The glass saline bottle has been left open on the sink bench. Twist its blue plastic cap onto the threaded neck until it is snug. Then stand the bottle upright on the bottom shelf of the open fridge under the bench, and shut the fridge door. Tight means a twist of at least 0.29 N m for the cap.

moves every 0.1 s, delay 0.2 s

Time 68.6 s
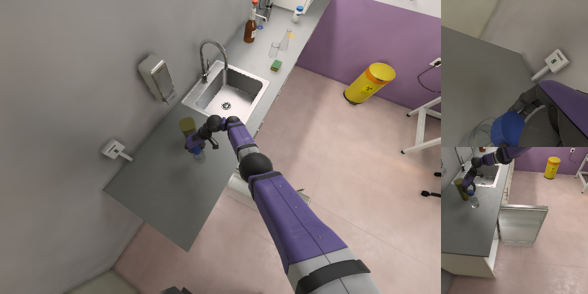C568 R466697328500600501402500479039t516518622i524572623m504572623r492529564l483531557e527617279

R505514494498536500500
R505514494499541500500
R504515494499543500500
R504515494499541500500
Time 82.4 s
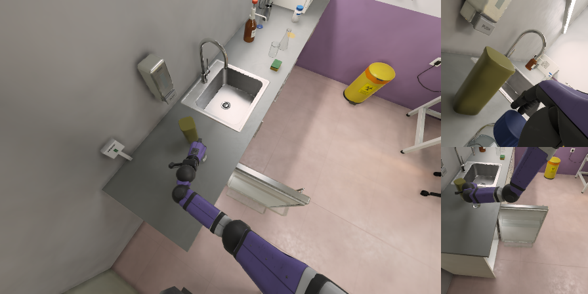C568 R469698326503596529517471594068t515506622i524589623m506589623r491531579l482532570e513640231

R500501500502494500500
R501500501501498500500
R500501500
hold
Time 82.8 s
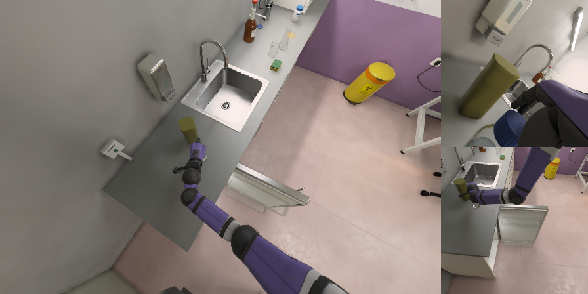C568 R469698326501594534504466594068t515506622i524589623m506589623r491531579l481532571e520643227

hold
Rt500506500i500491500m500493500
Rt500512500i500486500m500488500
Ri500487500m500488500
Rt500507500i500488500m500488500
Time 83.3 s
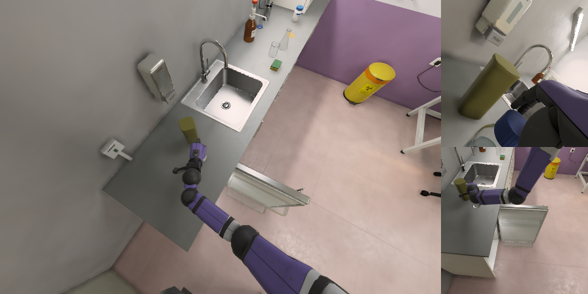C568 R469699326502594534504466594068t515506622i524589623m506589623r491531579l481532571e520643227

R500500500t500494500i499500500m500494500
Rt501501499i499498500m500499499r500500498l501500499
Rt501512498i499496499m500498498r500499496l502499497
Rt501518497i499491499m500492497l502499496
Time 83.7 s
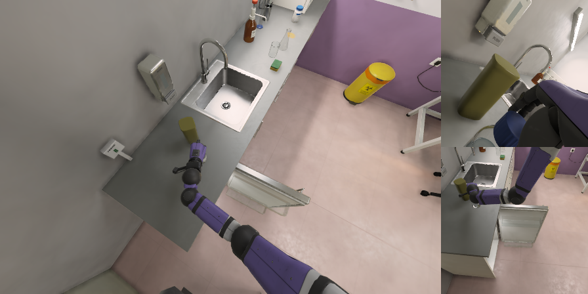C568 R469698327502594534504466594047t515514622i524576623m506576623r491531579l481532571e520643227

Rt501515498r500499496l502499496
Rt501517496i499487498m500487497r500499496l502499496
Rr500499496l501499496
Rt501518496r500499496l501499496
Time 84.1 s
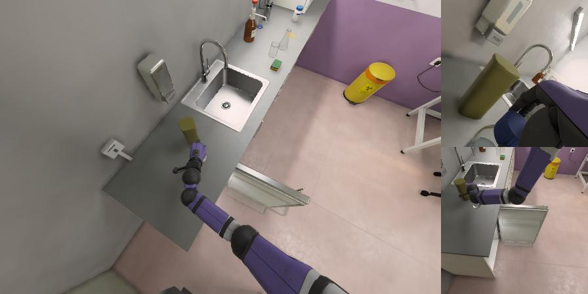C568 R469698326502594534504466594046t516515622i523576623m506576622r492530576l483531567e520643228

Ri499489499r500499496l501500497
Rr500499496l501500497
Rt500519496r500499496
Rr500499496l500500498
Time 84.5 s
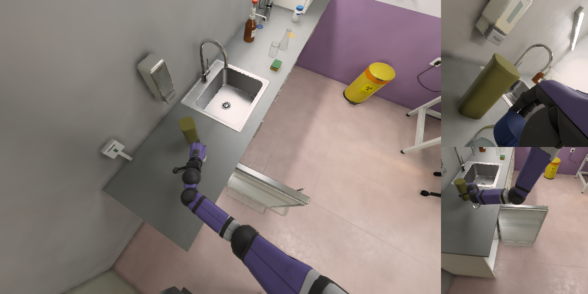C568 R469698326502594533504467594045t516515622i524574623m506574622r492529571l484530561e520643228

hold
hold
Rm500489498r500500497l500501499
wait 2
R502495495
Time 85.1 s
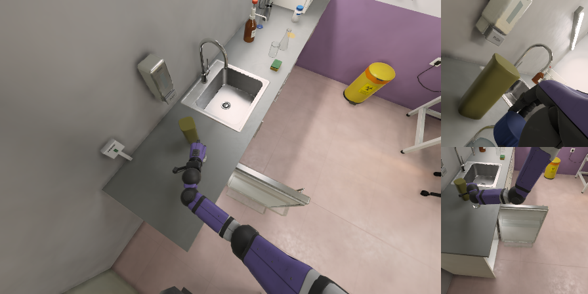C568 R469698326502594533504467594045t515515622i524574623m506574622r492528567l483530558e520643228

R505489488
R509482477501497500500
R511479469501493500500i499491499r500501498
R514483461500488500500
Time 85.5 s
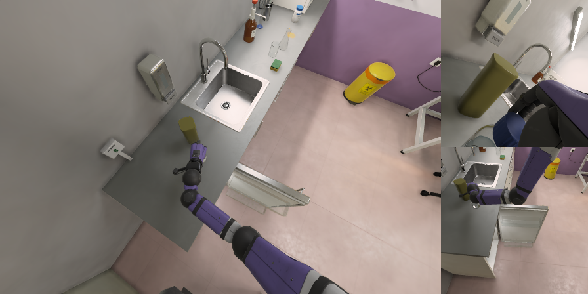C568 R470697324502594534504466594044t515514622i524573623m507573623r492528565l483531557e521644226

R516491458500484500500
R517496457500482500500
R517498457500482501500
R515498458500482501500
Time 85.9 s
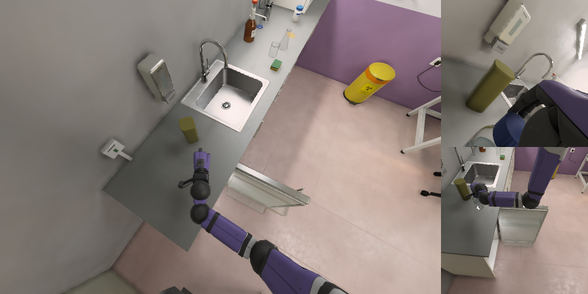C568 R475690309497594534490466594044t515514622i524573623m507573623r492528564l483531557e538647214

R516499457500481500500t502521495m499491497
R516498457500481500500
R517498456499482500500
R517498455498484499500
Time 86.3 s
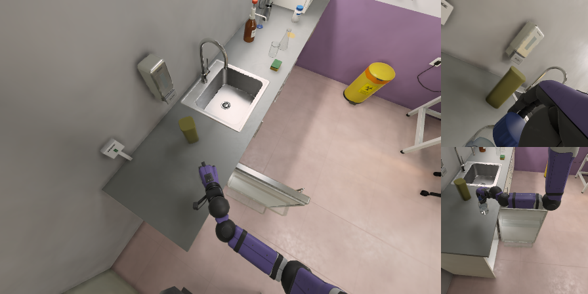C568 R482690292488594532466466588044t515514622i524573623m506573623r492528564l483531557e560645200

R517499455497486499500
R515499459497488498500
R513499464496490498500
R509498474497493498500
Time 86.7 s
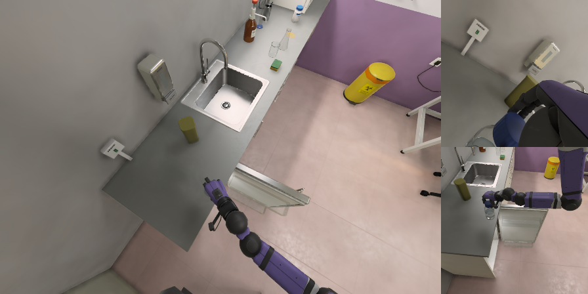C568 R489690273483595526446469578044t515514622i524573623m506573623r492528564l483531557e575638186

R505499483498496499500
R502499493
hold
hold
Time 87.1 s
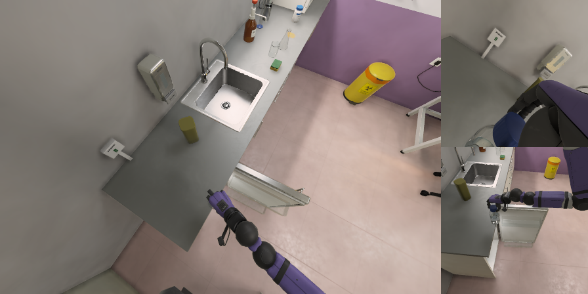C568 R493690261483596520437474573044t516514622i524572623m506573623r492528564l483531557e581632178

hold
hold
B498500500
B490500500
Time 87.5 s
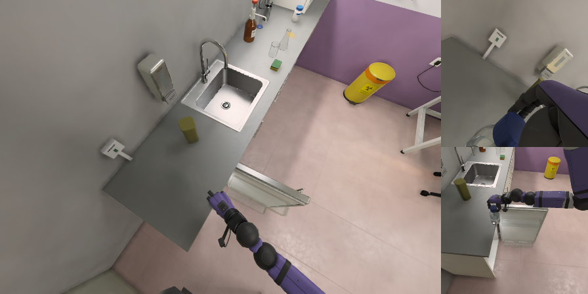C568 R493690260483596520437474573044t516514622i524572623m506573623r492528564l483531557e582632178

B475500500
B461500500
B456500500
B463500500
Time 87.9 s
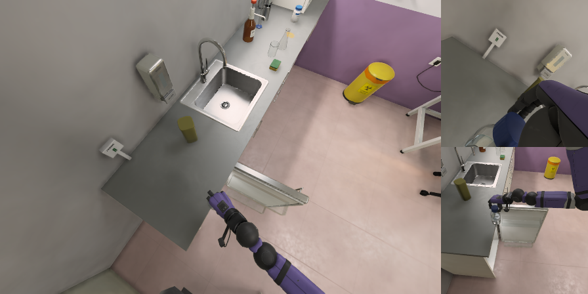C568 R493690261483596520437474573044t516514622i524572623m506573623r492528564l483531557e582632178

B479500500
Rt500521495m501492498
hold
hold
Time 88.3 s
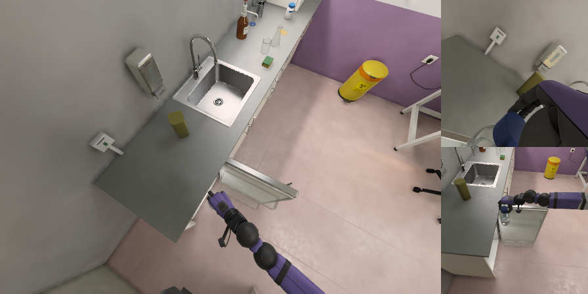C568 R493690260483597520437474573044t516514622i524572623m506573623r492528564l483531557e582632178

hold
hold
hold
hold
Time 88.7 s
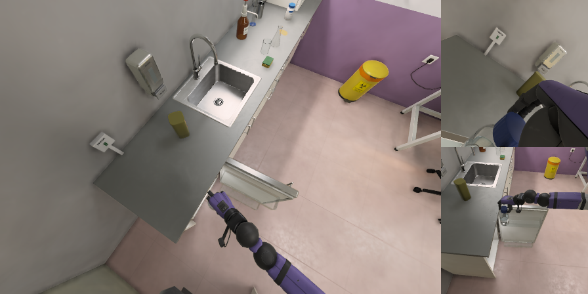C568 R493690260483596520437474573044t515514622i524572623m507573623r492528564l483531557e582632178

hold
hold
hold
R500501500
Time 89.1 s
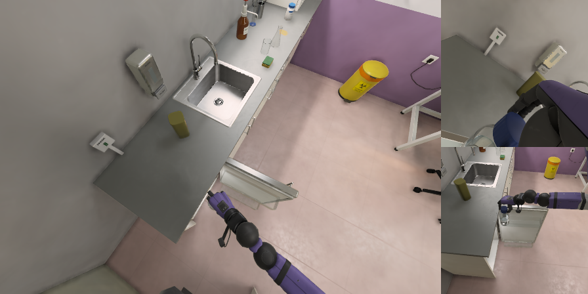C568 R493690260483596520437474573044t515514622i524572623m507573623r492528564l483531557e582632178

R500504500e500505500
R500507500t502520495e501510500
R500510500e501514500
R500514500e500516500
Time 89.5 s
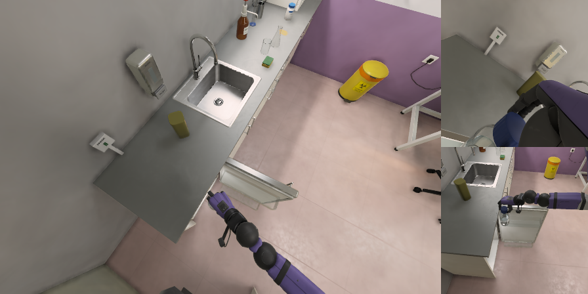C568 R493690260483596520437474573044t515514622i524572623m507573623r492528564l483531557e582632178

R500517500e500519500
R500520500e500521500
R500523500e500522500
R500526500e499522500
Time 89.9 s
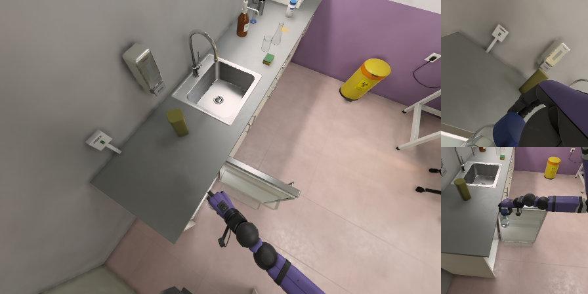C568 R493690260483597520437474573044t515514622i524572623m507573623r492528564l483531557e582632178

R500524500e499522500
R500521500e500522500
R500520500e500522500
R500520500e500522500
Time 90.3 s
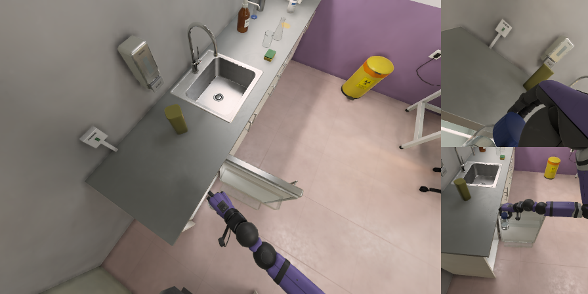C568 R493692260483596520437474573044t515514622i524572623m507573623r492528564l483531557e581632178

R500521500e500522500
R500521500t503521495e500522500
R500521500e500522500
R500520500e500522500
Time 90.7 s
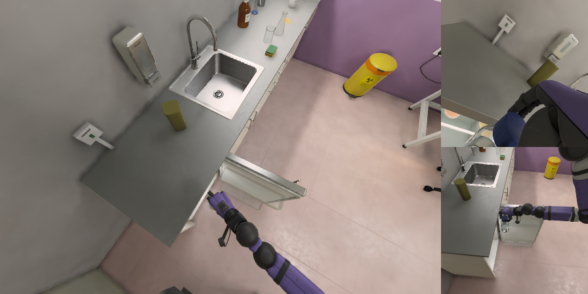C568 R493692260483596520437474573044t515514622i524572623m507573623r492528564l483531557e581633178

R500520500e500522500
R500520500e500522500
R500521500e500522500
R500520500e500522500
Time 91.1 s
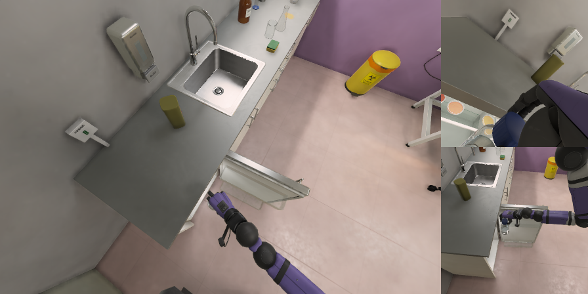C568 R493692260483596520437474573044t517514622i524572623m507573623r492528564l483531557e581632178

R500521500e500522500
R500521500e500522500
R500520500t500521495e500522500
R500519500e500522499
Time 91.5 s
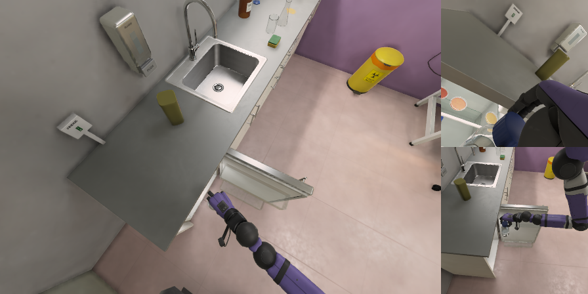C568 R493692260483596520437474573044t517514622i524572623m507573623r492528564l483531557e581632178

R500521500e500522500
R500521500e500522500
R500521500e500522500
R500520500e500522500
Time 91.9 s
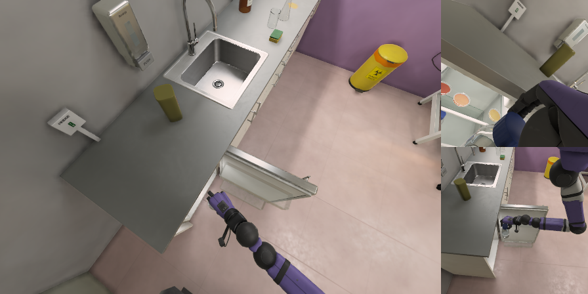C568 R493692260483596520437474573044t516514622i524572623m507573623r492528564l483531557e581632178

R500521500e500522500
R500520500e500522500
R500520500e500522500
R500521500e500522500
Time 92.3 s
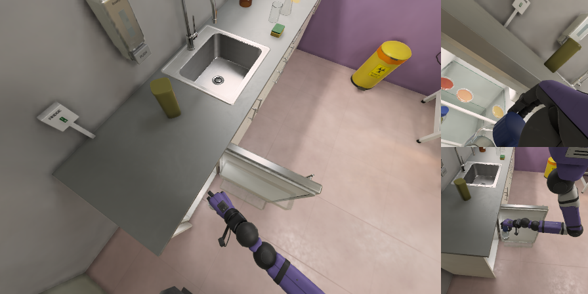C568 R493692260483596520437474573044t516514622i524572623m507573623r492528564l483531557e581632178

R500521500e500522500
R500521500e500522500
R500519500e500522500
R500520500e500522500
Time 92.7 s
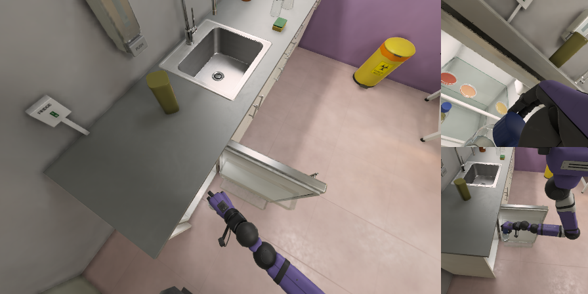C568 R493692260483597520437474573044t516514622i524572623m507573623r492528564l483531557e581632178

R500521500e500522500
R500521500e500522500
R500520500e500522500
R500520500e500522500
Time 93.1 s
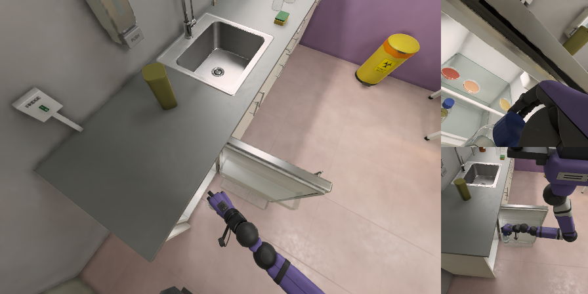C568 R493692260483596520437474573044t516514622i524572623m507573623r492528564l483531557e581632178

R500521500e500522500
R500520500e500522500
R500518500e501522500
R500514500e501521500
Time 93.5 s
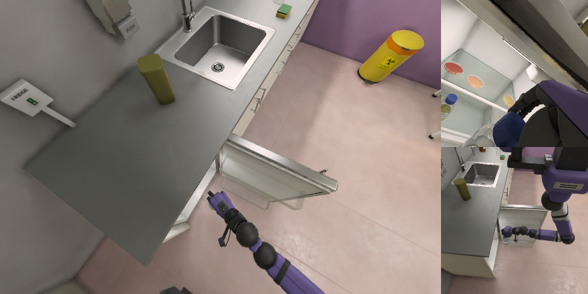C568 R493691260483596520437474573044t516514622i524572623m507573623r492528564l483531557e582632178

R500511500e501516500
R500507500e500510500
R499505500e499506500
R500502500
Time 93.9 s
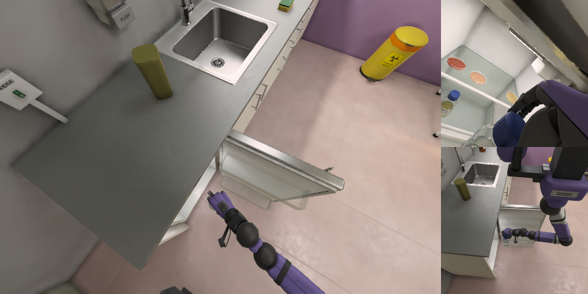C568 R493690260483597520437474573044t516514622i524572623m507573623r492528564l483531557e582632178

hold
hold
hold
hold
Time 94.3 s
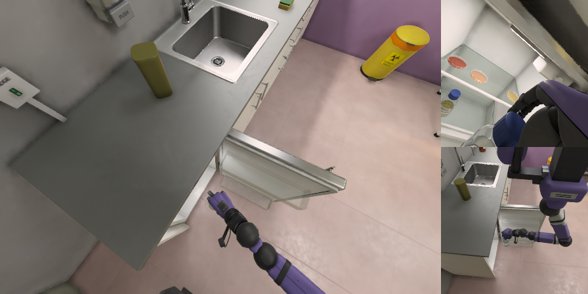C568 R493690260483596520437474573044t516514622i524572623m507573623r492528564l483531557e582632178

hold
hold
hold
R500500500
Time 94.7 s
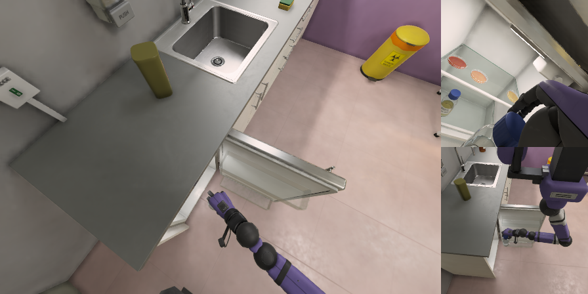C568 R493690260483596520437474573044t516514622i524572623m507573623r492528564l483531557e582632178

R500504500e500505500
R499510500e500512500
R499516500e500519500
R500521501e500522500
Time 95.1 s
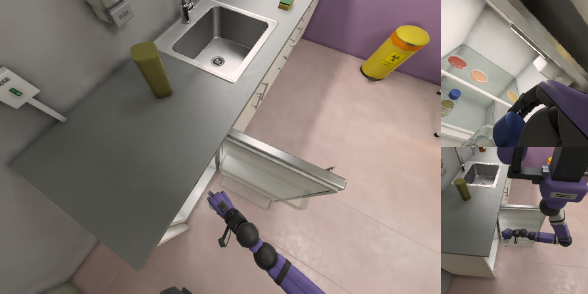C568 R493690260483596520437474573044t516514622i524572623m507573623r492528564l483531557e582633178

R500526500e499523500
R500525500e499522500
R500522500e500521500
R500520500e500521499
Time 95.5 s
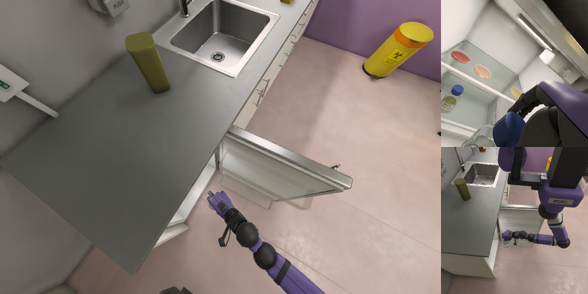C568 R493691260483596520437474573044t516514622i524572623m507573623r492528564l483531557e582632178

R500521500e500521499
R500519500e500521500
R500519500e500521500
R500520500e500521500
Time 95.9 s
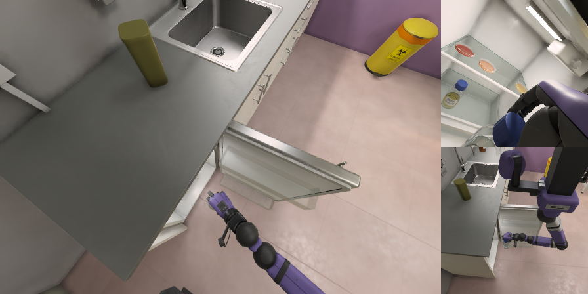C568 R493692260483596520437474573044t516514622i524572623m507573623r492528564l483531557e581632178

R500520500e500521500
R500519500e500521500
R500519501e500521500
R500519500e500521500
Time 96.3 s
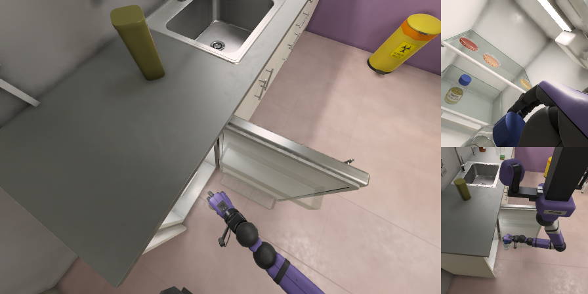C568 R493692260483597520437474573044t516514622i524572623m507573623r492528564l483531557e581632178

R500519500e501521500
R500520500e501521500
R500520500e500521499
R500517500e501521499
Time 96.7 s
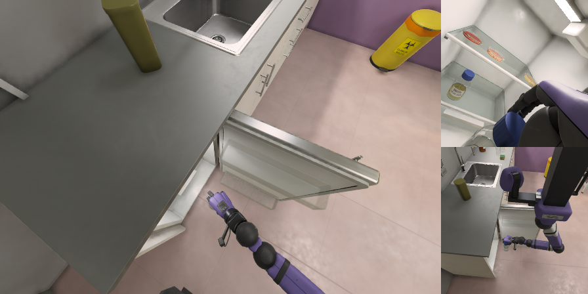C568 R493691260483596520437474573044t516514622i524572623m507573623r492528564l483531557e581632178

R500511500e502519499
R500505500
hold
hold
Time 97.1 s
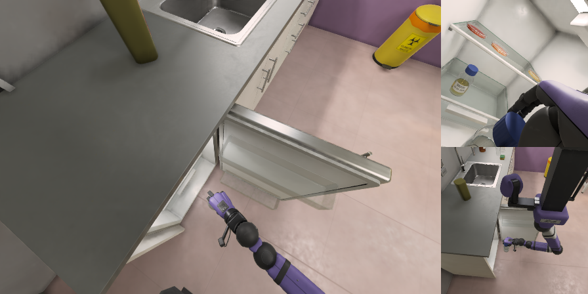C568 R493690260483597520437474573044t516514622i524572623m507573623r492528564l483531557e582632178

hold
hold
R495504505501500501500
R489511511502499502500
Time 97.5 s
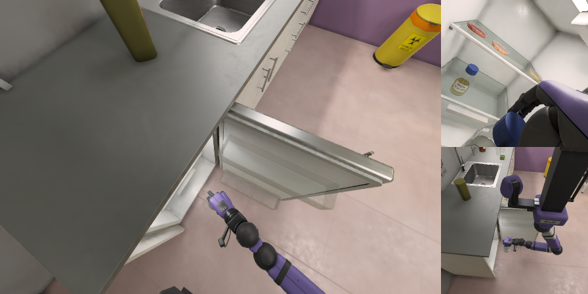C568 R493690260483597520437474573044t516514622i524572623m507573623r492528564l483531557e582632178

R479520520504499504500
R473527525506499506500
R470531529507499506500
R470532530507499506500t502521495m499492498
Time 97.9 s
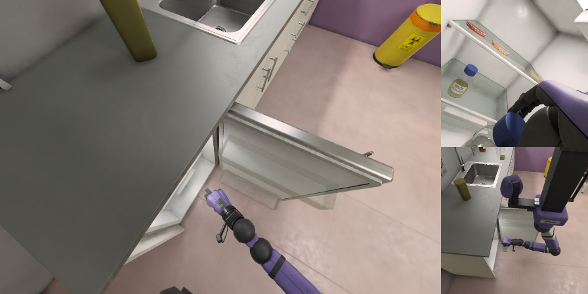C568 R489695265480595522437470572044t515514622i524572623m507573623r492528564l483531557e576635180

R469531529507498506500
R469530529507498507500
R469528528506499506500
R469525527505499505500
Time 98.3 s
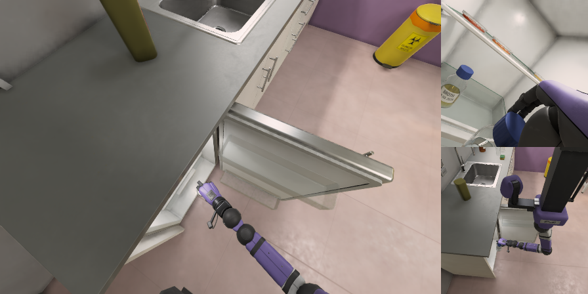C568 R477707275473591530439459568044t516514622i524572623m506573623r492528564l483531557e563643190

R468519525504498504500
R468514524503497503500
R468509522502497502500
R468505521502497502500
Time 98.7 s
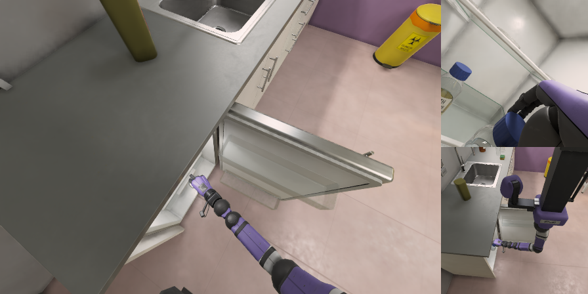C568 R463719288464586537441448562044t516514622i524573623m506573623r492528564l483531557e549647205

R468502519501497501500
R469500517500497500500
R469499517500497500500
R470499517500497500500
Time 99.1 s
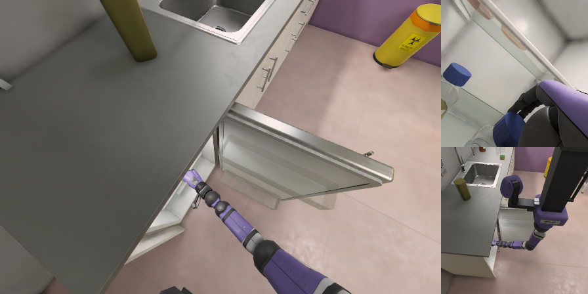C568 R449723297461584537439446558044t516514622i524573623m506573623r492528564l483531557e536647218

R473500516498498498500
R478501514497498496500
R484503511495499495500
R489504510495500494500
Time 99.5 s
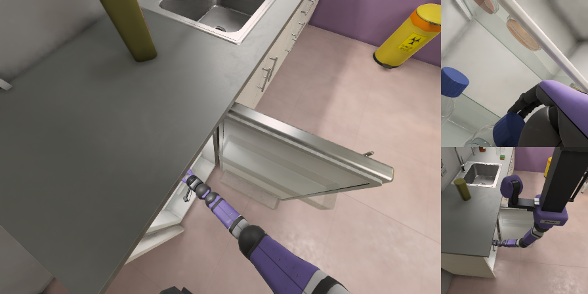C568 R437723304460585535436447556044t516514622i524572623m506573623r492528564l483531557e525644228

R490504509494500493500
R490504508495500493500
R491503508496500495500
R492502507497500497500
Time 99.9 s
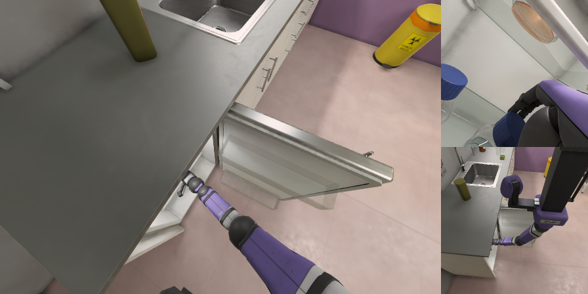C568 R432725308467590528432457559044t516514622i524572623m506573623r492528564l483531557e517641236

R494503506
R495504504499500499500t500520495
R497503502
hold
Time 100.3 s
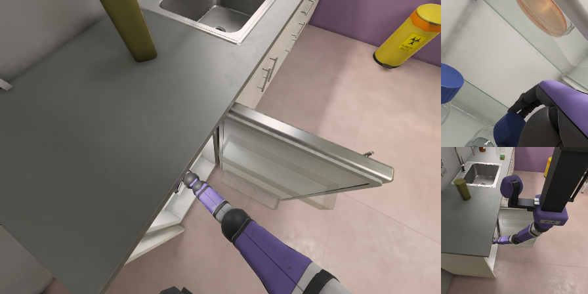C568 R428727311472593524430463561044t516515622i524574623m506574623r492528564l483531557e512637241

Ri498488498m501490497
hold
R501503499t500514497i499491499m500492498
R501502500t500505500i500497500m500497500
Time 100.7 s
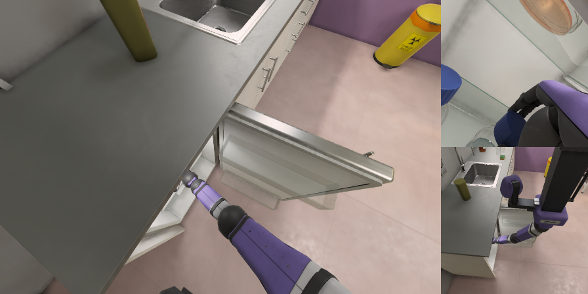C568 R427727312473594523429465561044t516516622i524575623m506575623r492528564l483531557e510636243

R500500500t500499500i500501500m499501500r500501500
Rt500498500i500502500m500502500r500500499
Rt500497500i499503500m500503500r500499500
Rt500496500i499503500m500504500r500499500
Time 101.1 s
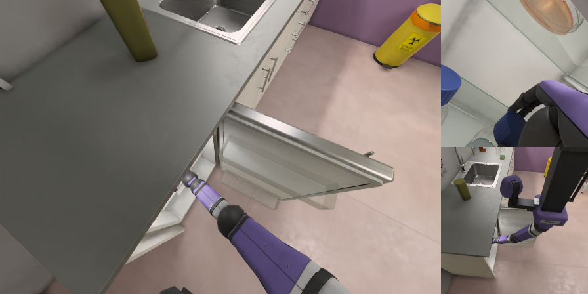C568 R427727312473594523429465561047t516514622i525576623m506576624r492529564l483531557e509635243

R501500500501500501500t499489500i499514499m500512499r499500503l500500506
R502498499504500504500t499488500i499518497m500514499r499502507l500500505
R504496496507500508500t499494500i500512498r499502507l500501509
R509496491508500510500i500503500l500501505
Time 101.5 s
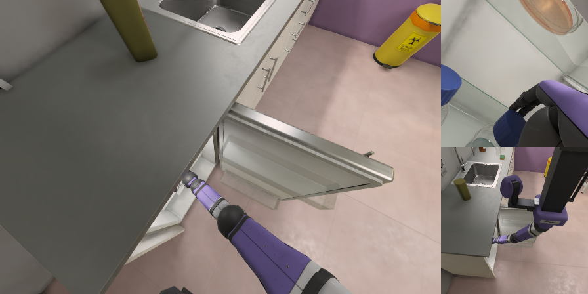C568 R427727312473593523430464561055t516511622i524581623m506580624r493528565l483531557e509636243

R515496487508500510500i500498501r500501503
R524498480506500507500m501500500r500501503l500501502
R531499473503500504500r500501503l500501502
R536499468502500502500i500499500r500501503l500501502
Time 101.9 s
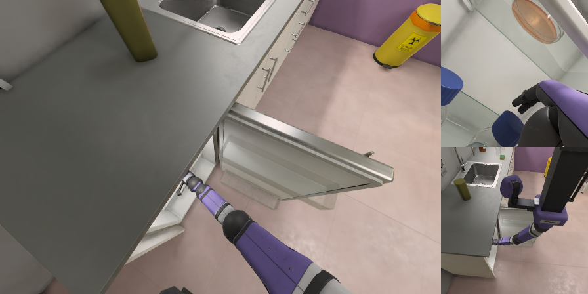C568 R430725309462586533435449557076t515503622i524594622m506593623r492530574l482531565e515639238

R536496468l500501504
R534487470502500502500
R531478471502500503500l500500503
R528468472503501503500
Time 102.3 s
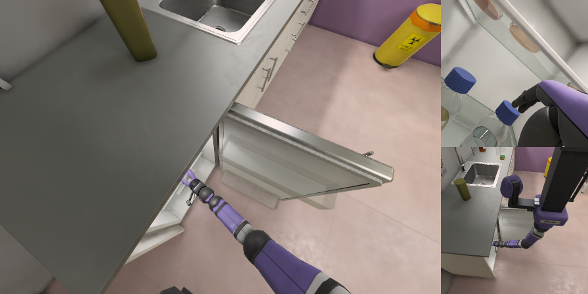C568 R442724299459584536437445555075t515503622i523592622m507593623r492531577l482532567e532646222

R524461474503501503500
R521456476503501503500
R520456477502501503500
R519459479502501503500
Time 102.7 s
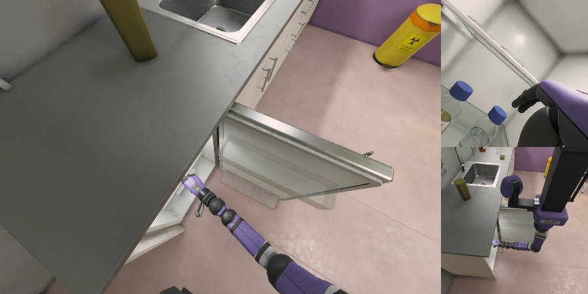C568 R455711286456581539439441553075t515503622i523592622m507593623r492532578l482532570e550647204

R516465481502500503500
R511474487502500502500
R506484492
R502492497501500501500
